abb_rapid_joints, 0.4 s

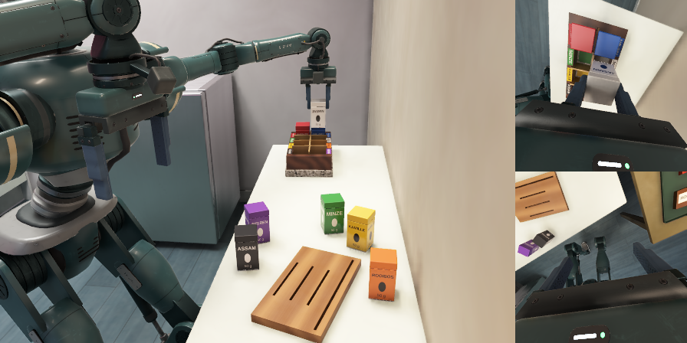R joints 130 50 -103 114 -59 97 -117, 366 -199 331, 0 0 -100, 0 -100 0, 110. L joints 112 90 -103 55 -95 97 -106, 300 728 190, 0 0 -100, 95 33 0, 47. Torso joints 314. Base. Camera 775 -619 557, -43 82 -39, 89 45 -5
T_ROB_R: MoveAbsJ [130.2,50.3,-102.6,114.1,-59.3,97.0,-117.1], vmax, fine, tool0;
T_ROB_R: g_MoveTo 110.0;
T_ROB_L: MoveAbsJ [111.9,90.2,-102.9,55.1,-95.2,97.4,-106.3], vmax, fine, tool0;
T_ROB_L: g_MoveTo 47.4;
Set_torso [313.6];
Set_base [0.0,0.0,0.0];

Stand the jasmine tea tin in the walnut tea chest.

T_ROB_L: MoveAbsJ [105.9,90.3,-106.6,54.6,-89.7,89.5,-106.7], vmax, fine, tool0;
T_ROB_L: g_MoveTo 41.5;
Set_base [0.0,0.2,0.0];
